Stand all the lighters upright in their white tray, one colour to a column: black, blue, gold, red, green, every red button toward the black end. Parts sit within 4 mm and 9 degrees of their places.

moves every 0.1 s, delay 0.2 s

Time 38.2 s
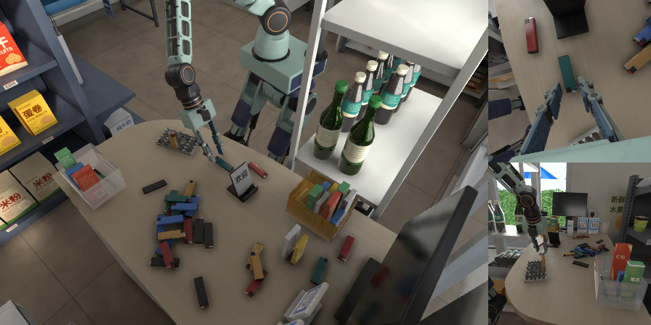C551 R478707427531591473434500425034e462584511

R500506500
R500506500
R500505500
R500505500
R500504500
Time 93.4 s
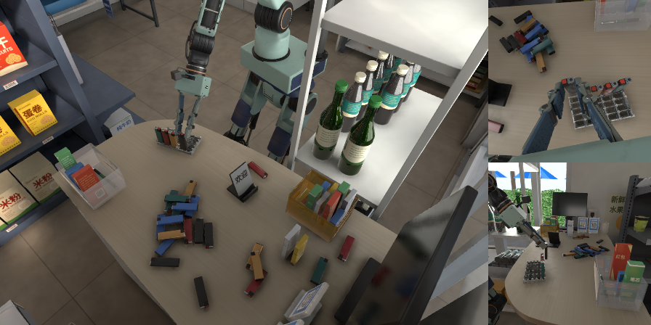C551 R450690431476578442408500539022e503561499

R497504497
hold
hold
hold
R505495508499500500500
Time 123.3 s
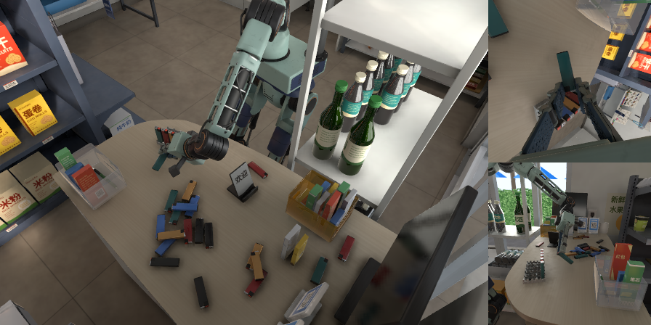C551 R442695419442562552422439486022e515607449

R503496502533483483500
R502501502531485483500
R501505502527488485500
R501508501517493491500
R500509500
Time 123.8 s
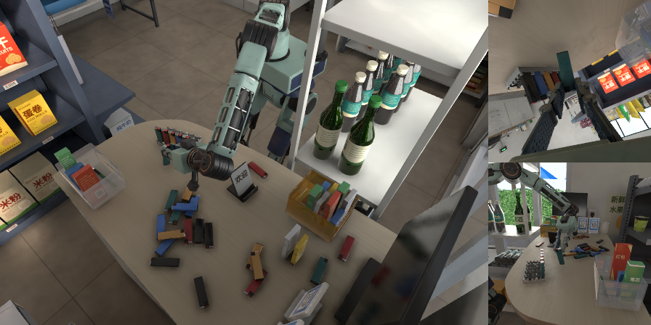C551 R443694420440546566423489437022e512621445

R500508500
R500507500499500500517
hold
R500503500
hold
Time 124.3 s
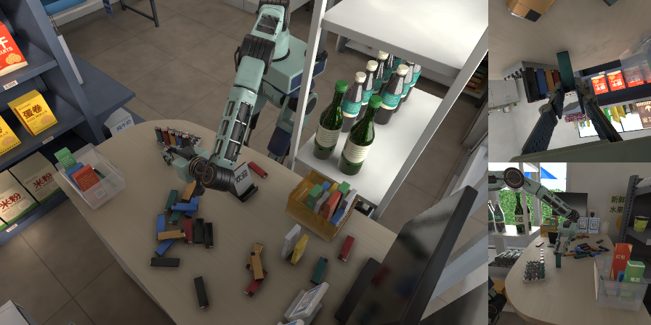C551 R443697420439542568425499434025e512625444

hold
hold
R499499501495500495500
R498498502488500489500
R496495504480500482500
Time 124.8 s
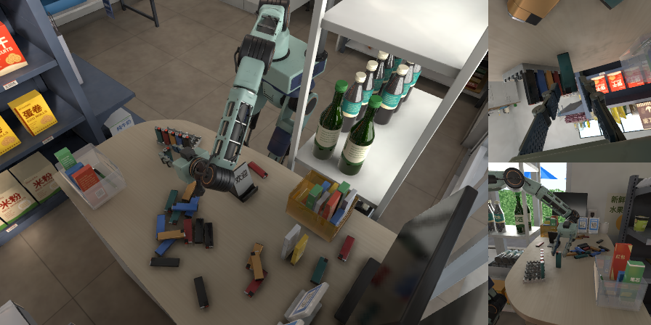C551 R443698420440543567425499434040e511623445

R496496504475500477500
R496495505472501474500
R496496505472501474500
R495497505472500474500
R494498506471500473500
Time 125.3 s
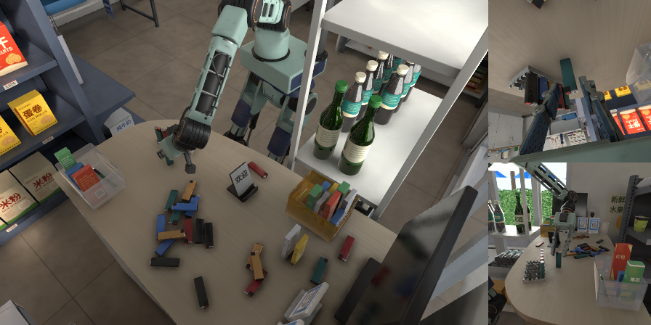C551 R441696422465585539425499434040e496589465

R494499506472500473500
R493499506473501475500
R494499504479501481500
R497500502486500487474
R500502500493500493500
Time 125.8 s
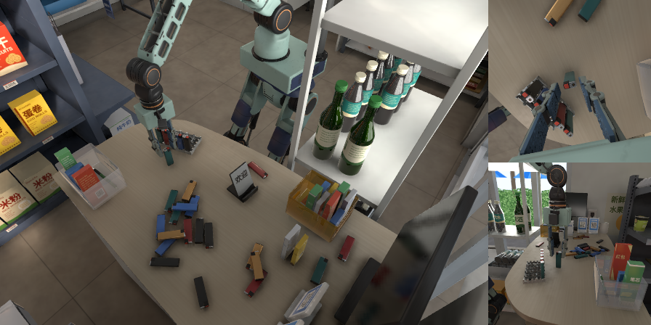C551 R438695426508599490425499434040e474580494

hold
hold
hold
hold
hold
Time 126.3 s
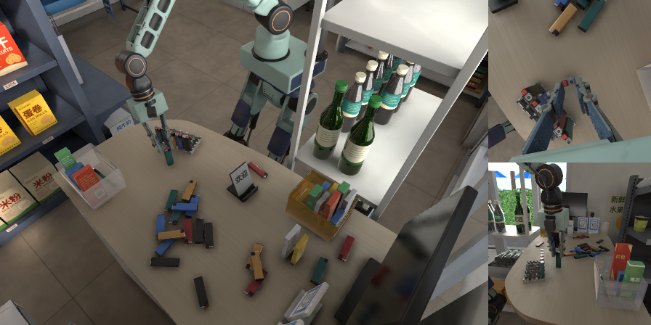C551 R438696426516597481425499434023e470581498

hold
R500491501
R500478501502502502500
R501459502507511509500
R503445504512519517500
R504445508514524521500
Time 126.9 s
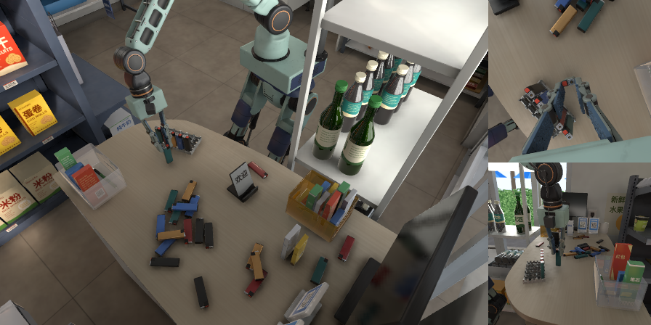C551 R437689427513598483423499437022e477575498

R502456515512525522500
R498468524507527522500
R496480534500528520500
R493495547488529513500
R492509553477528504500
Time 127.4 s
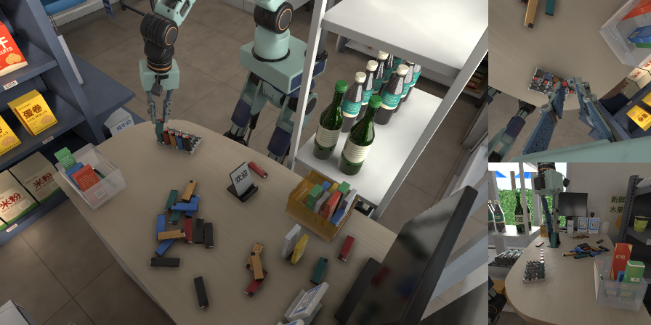C551 R438665435472596503406474476022e505560499

R493520544474522495500
R496527527475515489500
R496531514479510488500
R495532510483508489500
R496534506485506490500
